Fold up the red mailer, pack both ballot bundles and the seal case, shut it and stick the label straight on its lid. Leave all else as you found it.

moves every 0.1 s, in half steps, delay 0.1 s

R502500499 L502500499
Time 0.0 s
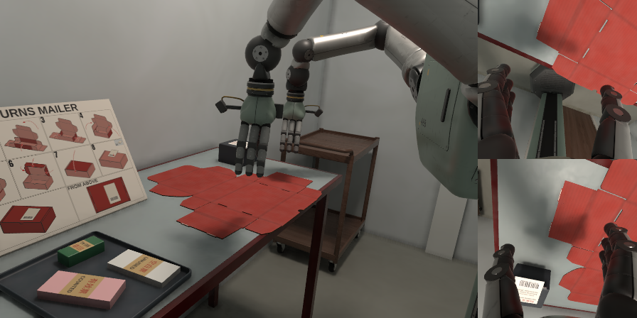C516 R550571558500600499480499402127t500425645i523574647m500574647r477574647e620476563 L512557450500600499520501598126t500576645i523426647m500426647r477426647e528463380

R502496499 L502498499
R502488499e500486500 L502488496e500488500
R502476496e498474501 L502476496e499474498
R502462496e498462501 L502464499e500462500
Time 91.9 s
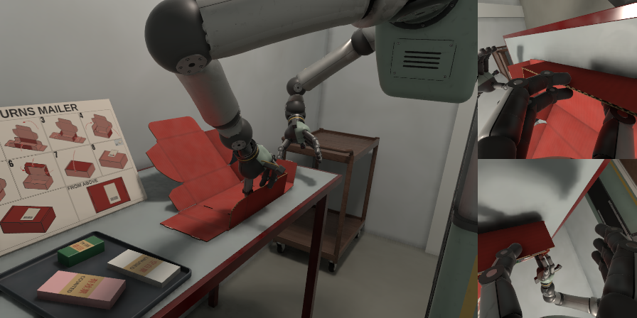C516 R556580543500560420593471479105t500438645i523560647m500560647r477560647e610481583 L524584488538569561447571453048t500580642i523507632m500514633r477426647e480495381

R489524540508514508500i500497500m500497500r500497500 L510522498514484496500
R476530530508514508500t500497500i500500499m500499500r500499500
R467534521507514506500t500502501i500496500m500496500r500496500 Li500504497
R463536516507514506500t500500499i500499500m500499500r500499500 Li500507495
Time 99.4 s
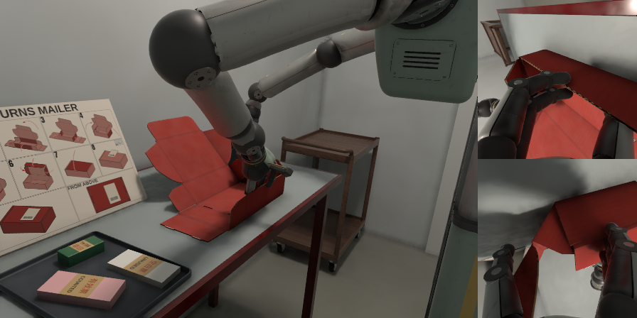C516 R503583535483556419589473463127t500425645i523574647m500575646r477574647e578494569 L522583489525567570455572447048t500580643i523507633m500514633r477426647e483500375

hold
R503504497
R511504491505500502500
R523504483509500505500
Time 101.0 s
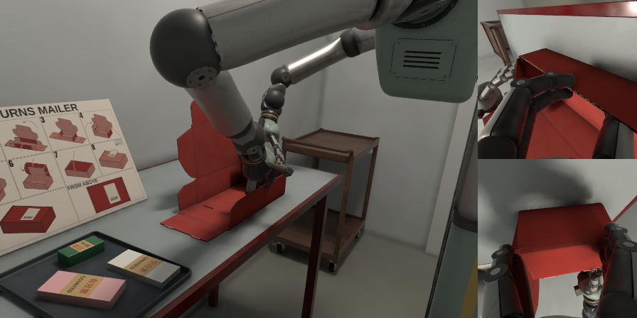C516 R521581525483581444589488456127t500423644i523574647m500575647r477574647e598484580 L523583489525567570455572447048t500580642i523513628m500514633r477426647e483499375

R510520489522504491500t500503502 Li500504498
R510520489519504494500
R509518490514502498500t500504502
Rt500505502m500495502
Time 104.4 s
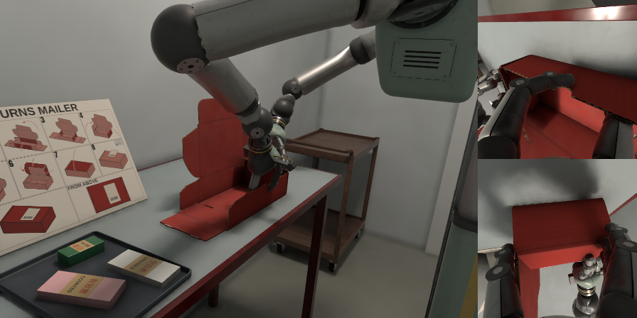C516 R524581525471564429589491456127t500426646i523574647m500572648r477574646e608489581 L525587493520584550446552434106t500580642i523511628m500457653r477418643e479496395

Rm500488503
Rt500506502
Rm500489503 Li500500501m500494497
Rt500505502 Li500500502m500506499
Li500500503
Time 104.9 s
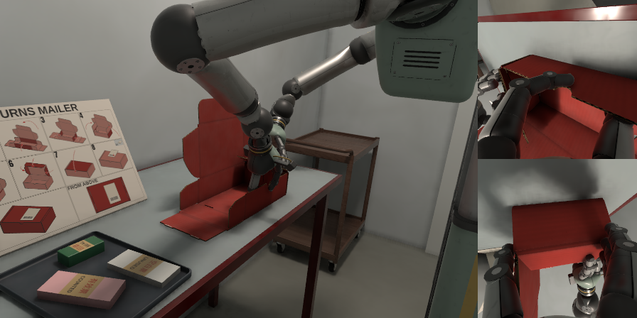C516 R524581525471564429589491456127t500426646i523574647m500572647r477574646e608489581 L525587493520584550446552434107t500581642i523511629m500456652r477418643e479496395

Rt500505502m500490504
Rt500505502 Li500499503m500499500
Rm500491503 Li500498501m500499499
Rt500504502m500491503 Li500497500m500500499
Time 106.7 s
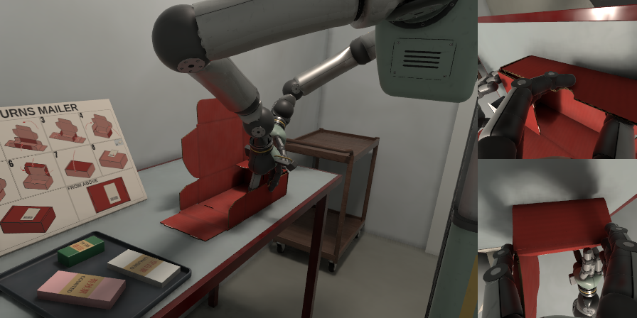C516 R523581525470564429589492455127t500425645i523574647m500573647r477574646e609489582 L526588493520585548445550433077t500582641i523513628m500487646r477430648e479496397

Rm500496502
hold
Rt500502502
hold
Rm500497501
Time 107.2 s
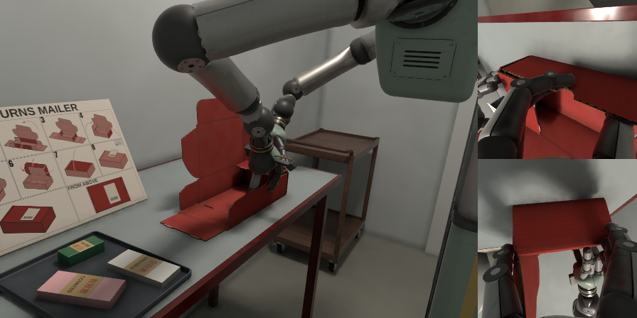C516 R523581525470564429589492455127t500425645i523574647m500573647r477574646e609489582 L526588493519586548445550433074t500582642i523512628m500491644r477430648e479496397

Rt500503501 L503520492503500492500
L505520491493500494500
Rt500503501 L504520489481502497500
L503518488474502500500i500499502
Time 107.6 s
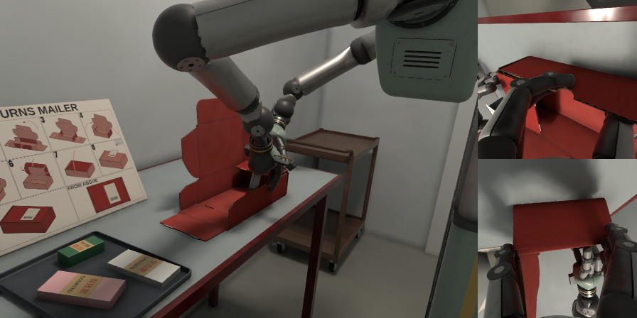C516 R523581524470564429589492455127t500425645i523574647m500573647r477574646e609489582 L526588493520587545445548432073t500581642i523512628m500491644r477430649e479495399

Rt500502500m500497501 L502516488470500506500t500502499i500498503r500503501
L501516493467500514500
Rm500497501 L504518500468498518500t500501500i500499500e519484605
R503500497500502500500t500501500 L510516509473498518500i500500499r500503501
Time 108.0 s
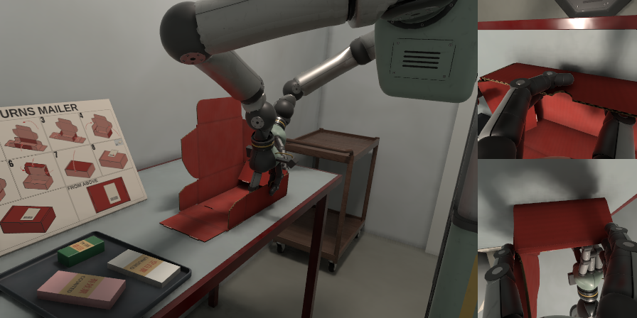C516 R523581524470564429589492455127t500426645i523574647m500574647r477574646e609489582 L526591491515596525442529424073t500581642i523510631m500491644r477431649e479492414

R503500497 L510510513480500515500i500501499
R502500495 L506506508489500509500t500499500i500501499
Rt500501501 Li500501499
Rt500501501m500498501 Li500501499
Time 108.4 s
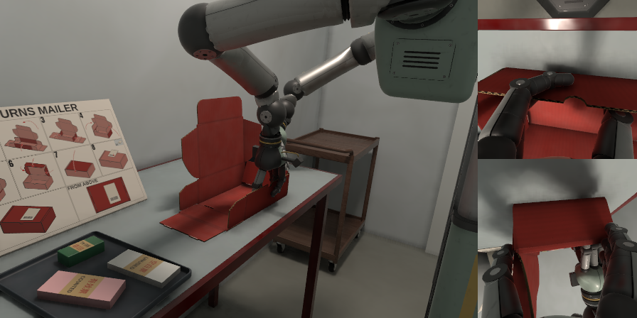C516 R524580524470564430589492454127t500425645i523574647m500573647r477574646e610489582 L527593493505599512440513421073t500582642i523511630m500491644r477437651e484491430

R501500497t500501501 L501502497500500500500
hold
R501502497
Rm500499500 Li500499500
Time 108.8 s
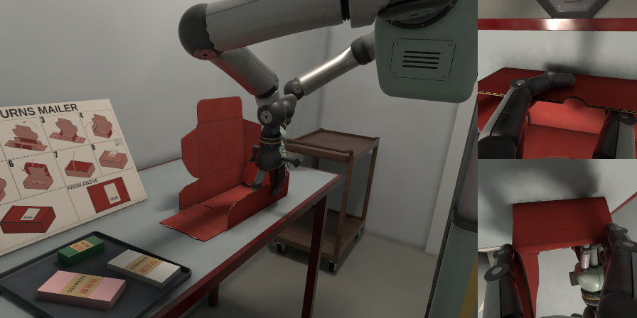C516 R524580524470564430589492454127t500424645i523574647m500573647r477574646e610489582 L527593492505599512440512421072t500581642i523511629m500491644r477437651e484491430

hold
L500502500i500499501
R500502496 L500502504495500504500i500499502
R499502494500502500500m500499500 L501502506494500507500
R501502491500504500500
R502502490
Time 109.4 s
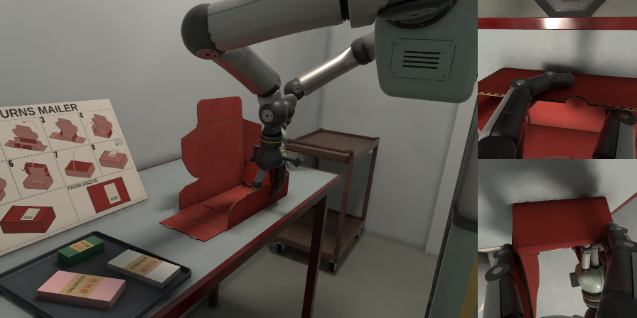C516 R524580524469564430588492454127t500424645i523574647m500574647r477574646e610489582 L527593493503599510440509421072t500581642i523511630m500491644r477437651e485490433

Rm500499501
hold
Li500499499
hold
R501502493 Lm500490502
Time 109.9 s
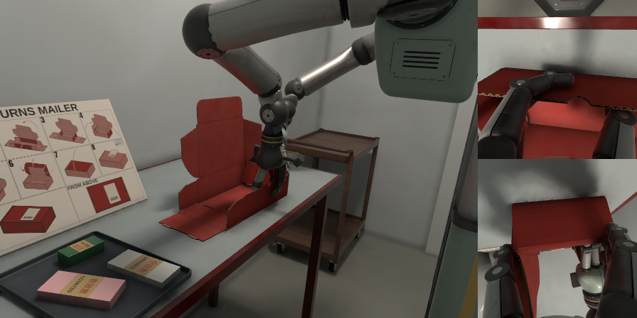C516 R524580523468564430588492453127t500424645i523574647m500574647r477574646e610489582 L527593493502600509440509421072t500581642i523511629m500491644r477438651e485490433

Lm500489503
Rt500502500 Li500500501m500487504
Rt500503500 Li500500502m500487503
Lm500486502
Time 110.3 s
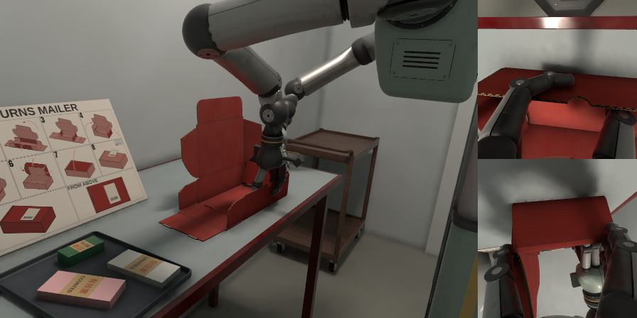C516 R524580523469564430588492453127t500424645i523574647m500574647r477574646e610489582 L527593493502600510440509421085t500581642i523511629m500479648r477438651e485490433

Rt500502501 Li500499502m500486502
Rm500499500 Lm500486501
Li500499500m500486500
Li500499499m500486500
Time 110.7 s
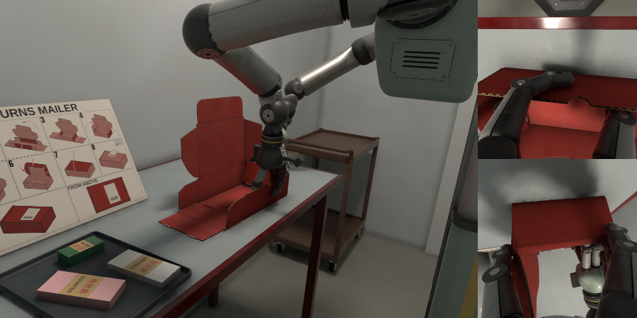C516 R524580523469564430588492453127t500424644i523574647m500574647r477574646e610489582 L527593493502600509440509421101t500581642i523511631m500462650r477438651e485490433

hold
Rm500500501
hold
hold
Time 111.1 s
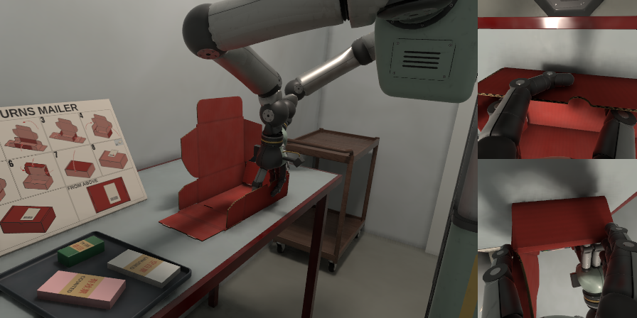C516 R524580523468564430588492453127t500424645i523574647m500574647r477574646e610489582 L527593493502600509440509421113t500581642i523511630m500450650r477438651e485490433

R505502491500504500500 L501502502498502501500
R506502489500506500500 L502500504498504501500
R504502489t500502501m500499500 L502498506
R500502489 L504498509i500500501m500487498
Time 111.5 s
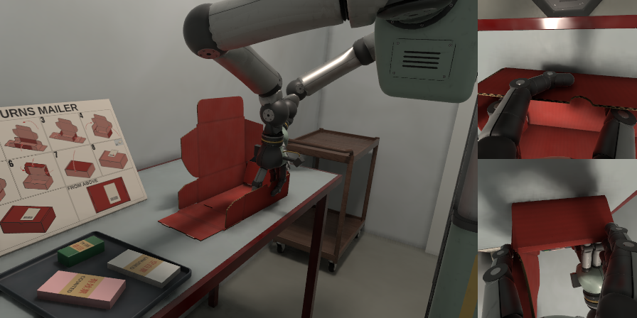C516 R524580523467564431587492451127t500424645i523574647m500575647r477574646e612489582 L527593493502600509438508422113t500581642i523511629m500450650r477439651e485490434

R496502486t500502502 L509498516500500500500
R496504486 L516496522m500489498
R498506486 L517494525i500498501m500493499
R500506485t500505502m500496502 L519492529i500496501m500491498
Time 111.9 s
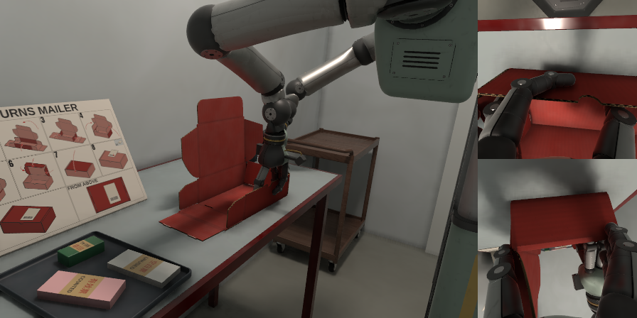C516 R523580522467564431587492451127t500422644i523574647m500577646r477574646e611490582 L529593496502600508438508422122t500581642i523512630m500441649r477444652e487490436

R499508483m500496501 L516492528i500496501m500488497
R498510479t500506501i500498500m500495501 L516492528
R497512477t500505501i500497501m500495502 L516492528
R499516477m500494502 L516492528
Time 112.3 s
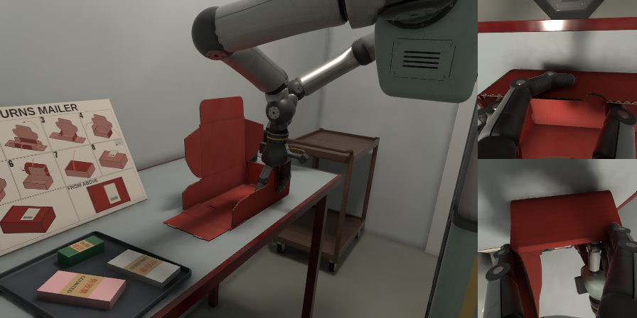C516 R523580523468564430587491452127t500425645i523577645m500576645r477576645e610490582 L531592498501600508438507422119t500581642i523511629m500444650r477446653e489491440

R498518475i500494503r500497502 L514494527
R501522476t500502501i500493503m500493503 L511498526i500500501m500486497
R501526476t500501501i500491504m500493503r500495503 L510502524i500500502
R503530477i500490504r500494503 L509504522i500501502
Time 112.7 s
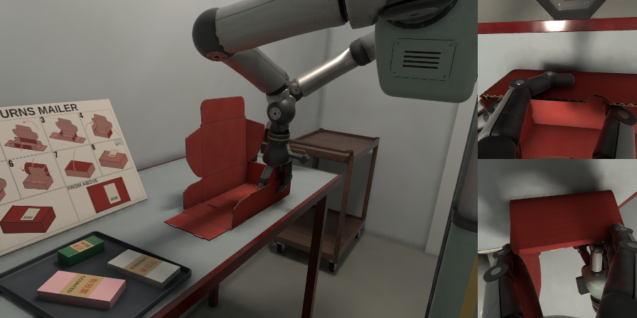C516 R523581523470563429588490454127t500426645i523580644m500576645r477578645e609490581 L532593499502600510437509422118t500581642i523511629m500445651r477447653e489491440

R503532477i500488504m500492503r500493503 Li500500503
R503534477t500501500i500487505r500492503 Li500499503m500486496
Ri500485506m500491504r500491504 Li500497502m500486496
Ri500484507r500490505
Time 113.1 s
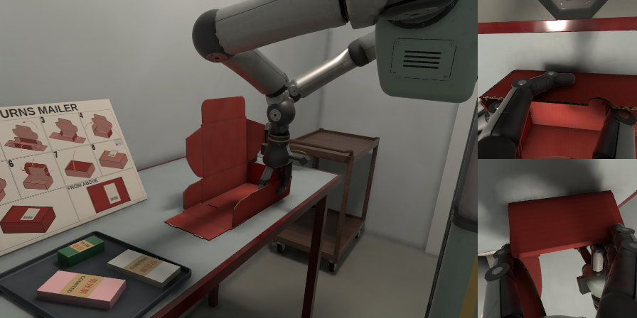C516 R523582523472563427588487455127t500426645i523580644m500576646r477578645e607491581 L532593499502599511438510422120t500581642i523512631m500443651r477445652e489492439

R504530479508510509500i500483507r500489505
Rt500500501i500482507m500490504r500488504
Ri500481507r500488504
Ri500480507r500487504 Li500500498m500486496
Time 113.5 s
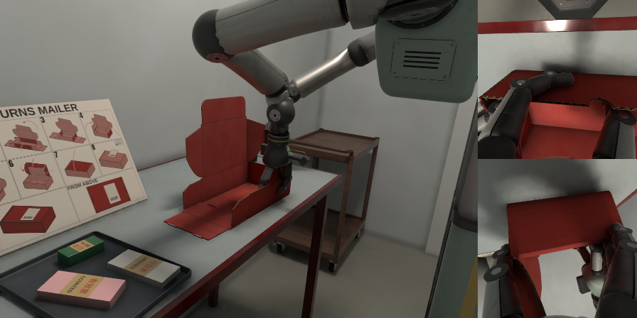C516 R523582523473563427588486455127t500424645i523579645m500575647r477577646e607491581 L532594499502599510437510423121t500581642i523511631m500443651r477444652e489492439

Rt500502501i500479507 Li500500497
Rt500503501i500478507r500487504 Li500500497m500486496
Rr500487504 Lm500486496
Rt500504501i500477507m500491502r500486504
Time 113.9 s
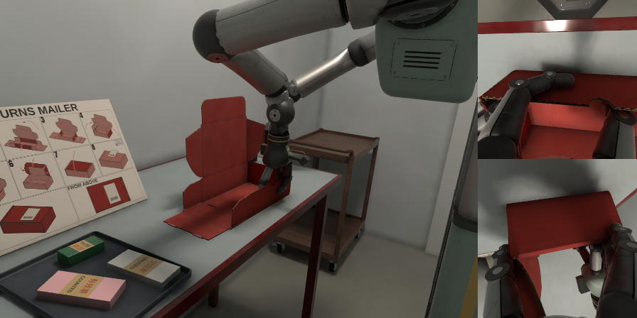C516 R523582523473563427588486455127t500423644i523578645m500574647r477576646e607491581 L532594500503599510437509423122t500581642i523511628m500442651r477443652e489492439

Ri500476507 Li500501501m500486496
Rt500504502r500487505
R500528480t500504502i500475508r500487505 L507496517
R505518487508510514500t500505502 L506494513
R509508492504510515500i500474508m500493503r500487505 L502494510
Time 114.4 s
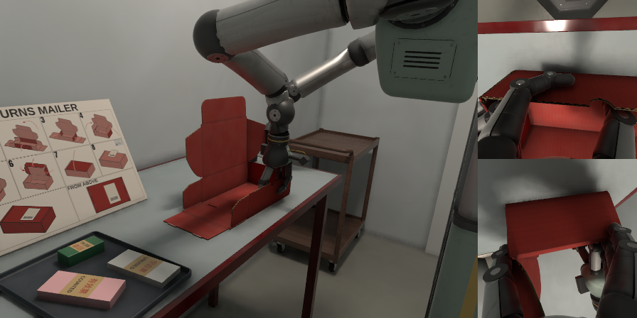C516 R524582523473563427588486455127t500423644i523577645m500573647r477575646e607491581 L532594500503599510438509422122t500581642i523511629m500441651r477443652e489492440

R510500498503510516500i500474507 L501492506498498501500i500500501m500486496
R509496501502508514500t500507503m500496502 L500490504i500499501m500486496
R504496500t500509504i500476506r500494502 L502490504m500486495
R503502497m500499501r500497501 Lm500486496
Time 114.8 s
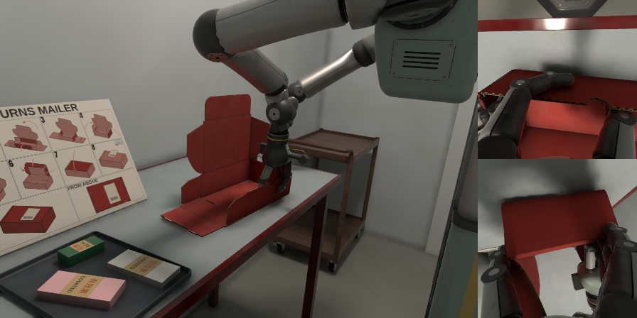C516 R525580524468560427588489453127t500421643i523573647m500569648r477567650e612491582 L531593500502600509438508422124t500581642i523511630m500439651r477439651e489492440

R500510496t500511505m500500499r500499500 L503498503i500500499m500486495
R500516496t500511505m500500499r500501499 L506500504i500501498m500486495
R502522495t500512505i500478506m500501499r500502499 L506502504
R504526494t500512505m500501500r500502499 L506506504
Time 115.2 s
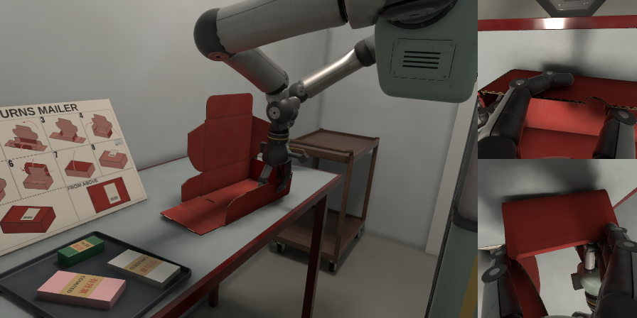C516 R525580525467560427587491452127t500422644i523573647m500570648r477568649e613491582 L531593500502600508438507422126t500581642i523511629m500437650r477437651e490491441

R507530495t500512505i500477506m500501500r500502499 Li500500501
R508534494m500501500r500502499 L505506502i500500502m500486495
R510536493i500476506r500502499 Li500500503
R511536491r500502499 Lm500486495
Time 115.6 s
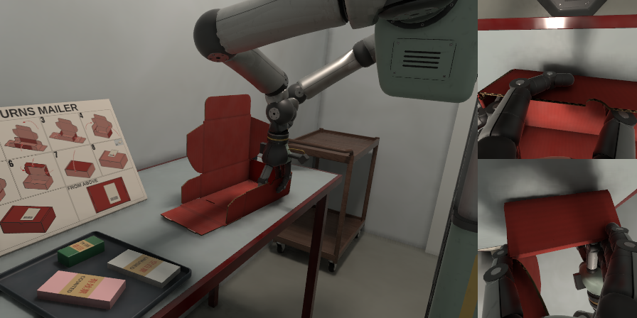C516 R524581525467559427587489452127t500424645i523576646m500573647r477571647e612491581 L531593500502600509438508422126t500581642i523511630m500436650r477437651e489492441

R513536490t500510504i500474507 Li500501500m500486495
Rr500501500 Li500500498
Ri500473507
Ri500472507
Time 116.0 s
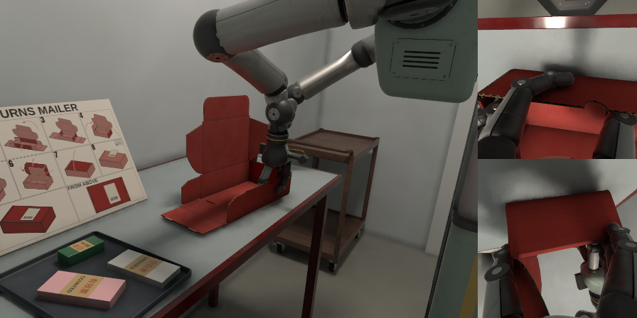C516 R524582525468559426587487452127t500425645i523576646m500574647r477573646e611492581 L531593500502600509438508422126t500581642i523511631m500436650r477436650e489492440

hold
hold
R518518492502508514500t500509504i500471507 L505502502
R519504494497512519500 L504500500
R516494497491510524500i500470507 L502498499m500489497
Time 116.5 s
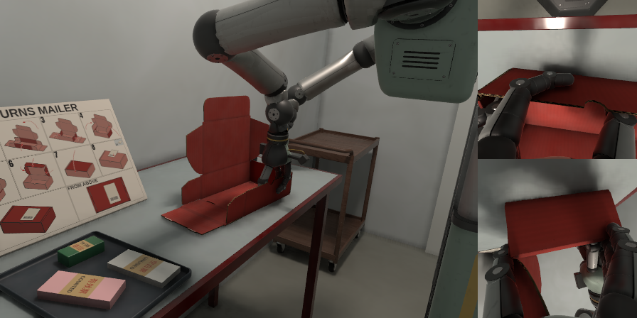C516 R525581526466558426586487450127t500424645i523576646m500573647r477574647e612492581 L531594500502600509438508422126t500581642i523511630m500435649r477435650e489492440

R513490499487506525500t500510504 L499496498m500486495
R506494498491504519500m500500499 Li500501500
Ri500481504
R499502494t500507502i500484503m500501500 Lm500486495
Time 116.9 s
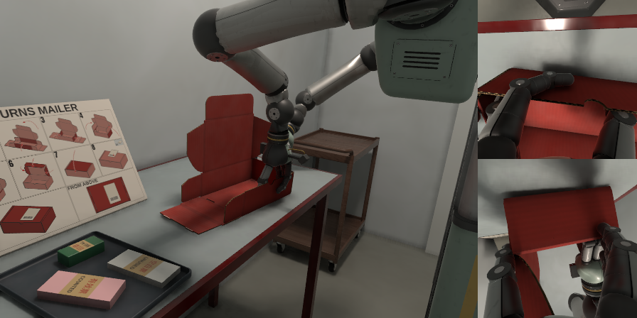C516 R527579526459547422586493450127t500426646i523565649m500573647r477574647e619494581 L531593499502600509437508423126t500580642i523511630m500434649r477434650e489492440

Ri500486503m500501500 Li500501499
R501504493499506503500i500488503
R500506496499508503500t500505501i500490502 L503498503499500498500
R499508498500510500500t500504501i500492502 L502498506499506498500
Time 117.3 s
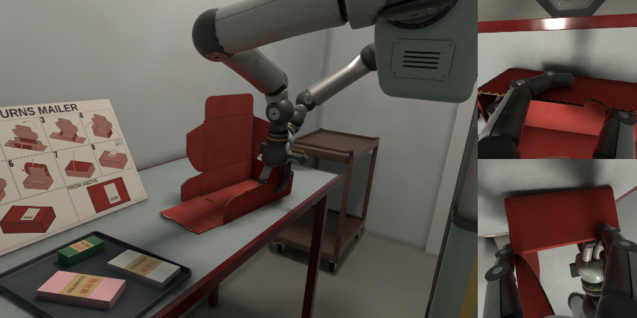C516 R527579527458547422586493449127t500428646i523565650m500574647r477574647e620494581 L531593499502600509436508423126t500580642i523511630m500434650r477434650e489491440

R497512497t500503501i500493502 L502496506499508498500
R498514494t500502501i500495502 L504496505499508498500i500499500m500491496
Rt500501500i500496501 L504498505500506500500m500491496
Rt500499500i500497501
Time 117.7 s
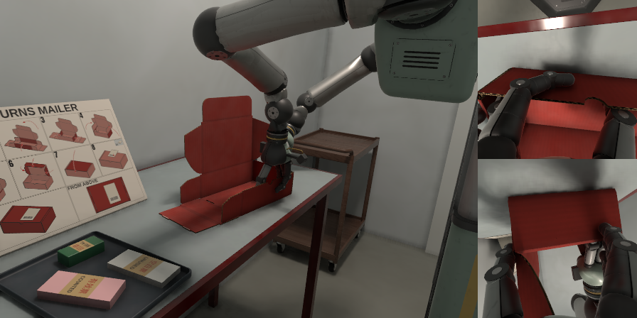C516 R527581527456547424584492447127t500429646i523567649m500575646r477574647e620495581 L531593500503600508432508427126t500581642i523511629m500435650r477436650e489491440

Ri500498501 Li500499501m500487495
Rt500498500i500499501m500498501 Lm500486495
R499506492t500497499i500501500 Li500499502
R499510492t500497499i500501500 L504496505
R499514492i500502499m500497502 L505496507
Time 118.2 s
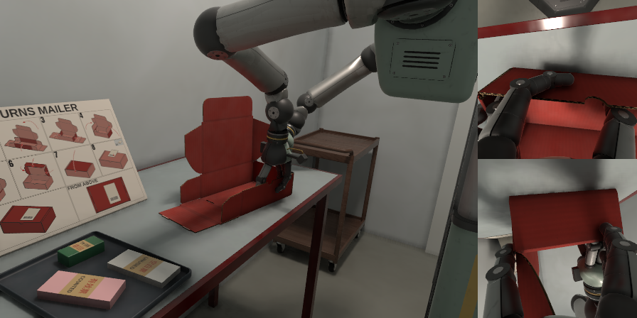C516 R527581527456547424584493447127t500426646i523569649m500576646r477574647e620495581 L531593500502600508431507428126t500581642i523511630m500435650r477436650e489491441

R498518490i500502499m500495502 L506498508
R498520490i500502499
R500524489i500502499m500492503 L506500508i500500498m500487495e502498504
R502526488i500502499m500490504 L506502508m500486495e502498504
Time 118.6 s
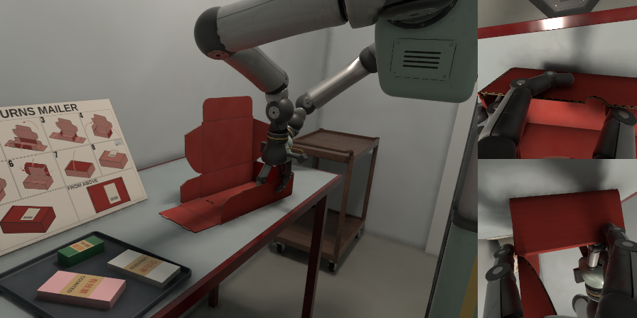C516 R526582527457546423584491447127t500424645i523572647m500580644r477574647e619496581 L531593500502600508431507428126t500581642i523511631m500436650r477437651e490491441

R502528488504504505500m500488505 Li500500497e502498504
R502532488m500486506 L505504507i500499499m500486495
Ri500501500m500484507 Li500498501
Rm500481508 Li500497503
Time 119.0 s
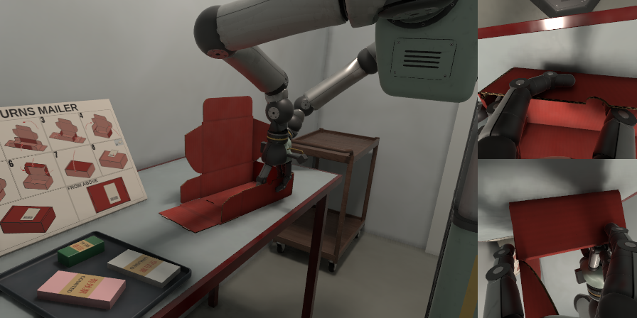C516 R526583527458546422585488448127t500424645i523574646m500583642r477574647e617497580 L531593500503600508431508428126t500581642i523512628m500437650r477437651e489490441

Rm500478509
Rm500476510
Ri500499500m500474510
Rm500472510
R499518487507508510500m500470510
R502508490500508515500m500468511 L504500505
